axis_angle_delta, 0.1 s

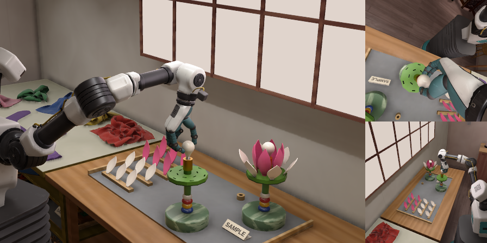R 379 -579 287, 34 -21 -92, -77 49 -40, 33, tips 14 22 124, 24 69 125, 6 70 126, -10 43 56, -22 42 51. Base. Camera -904 -1471 915, 77 55 -33, 58 -81 1

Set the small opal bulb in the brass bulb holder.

position: 0.1 0.1 -0.2; rotation: -0.02 -0.02 -1.00 16.0; gripper: 1.8; thumb: 0.2 1.2 -0.2; index: -0.2 -0.7 -0.2; middle: 0.0 -0.6 -0.2; ring: 0.0 0.0 0.0; little: 0.0 0.0 0.0
base: 0.0 0.0 0.0
